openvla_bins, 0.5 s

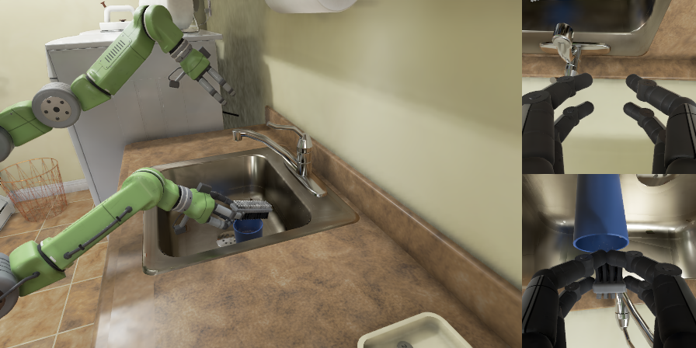R -77 108 805, 68 31 66, -53 -42 74, 0, tips 18 -8 142, 18 4 140, -18 24 146, -18 -24 146. L -106 -233 873, 64 56 53, -31 -44 84, 36, tips 18 26 147, 18 -26 147, -18 -26 146, -18 26 147. Camera 1386, -3 -88 -48

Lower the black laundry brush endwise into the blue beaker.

126 106 116 115 120 145 18 128 121 131 128 137 133 128 137 132 128 119 132 128 128 128 128 128 128 72 128 128 128 128 128 128 128 128 128 128 128 128
